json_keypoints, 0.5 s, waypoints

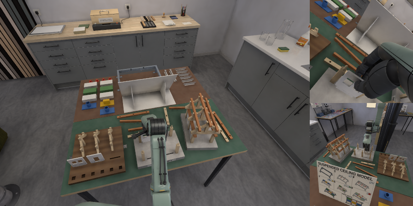R 406 427 133, 2 4 -100, 53 85 5, 0, tips 20 46 148, 31 65 150, 8 65 149, -13 51 68. Base. Head 44 45. Camera 89 56 863, 50 49 -71, 70 -71 0
{"arm": {"points": [403.3, 422.2, 252.5, 400.7, 418.6, 132.2, 411.3, 435.5, 133.1], "thumb": [19.6, 45.7, 147.8], "index": [30.7, 65.0, 150.0], "middle": [8.4, 64.7, 149.5], "ring": [-13.5, 50.7, 67.7]}, "base": [0.0, 0.0, 0.000], "head": [0.774, 0.793]}

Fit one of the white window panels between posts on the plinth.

{"arm": {"points": [407.2, 420.0, 234.5, 404.8, 417.2, 114.2, 415.6, 434.0, 115.2], "thumb": [21.3, 58.8, 143.2], "index": [29.3, 58.6, 147.7], "middle": [7.2, 58.7, 146.5], "ring": [-13.5, 50.8, 67.6]}, "base": [0.0, 0.0, -0.001]}
